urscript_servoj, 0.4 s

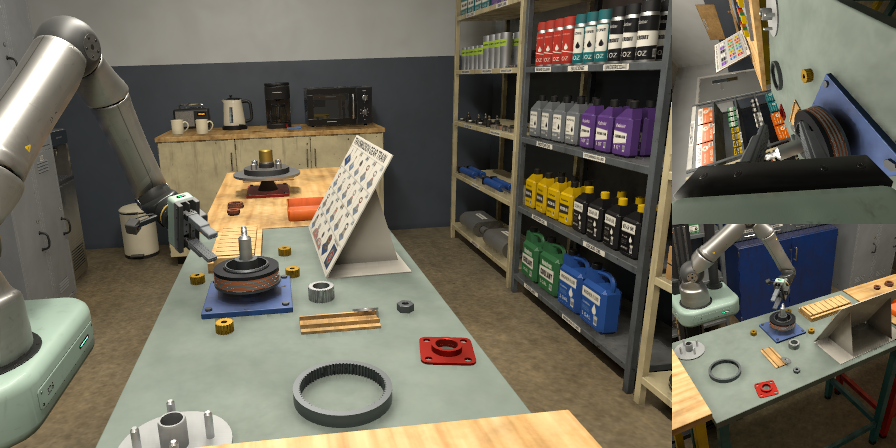R joints -69 41 2 110 -54 89 71, 333 293 940, 59 -74 -31, -14 29 -95, 44. Torso joints 498. Base. Camera 474 -727 1247, 10 96 -26, 99 -11 -3
servoj([-1.2077, 0.7240, 0.0320, 1.9184, -0.9477, 1.5513, 1.2377])
rq_move(153)
set_torso([0.498])
set_base([0.000, 0.000, 0.0000])

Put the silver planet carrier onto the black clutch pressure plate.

servoj([-1.0527, 0.5164, 0.0247, 2.1584, -0.8512, 1.2894, 1.3021])
set_base([0.000, 0.000, 0.0001])
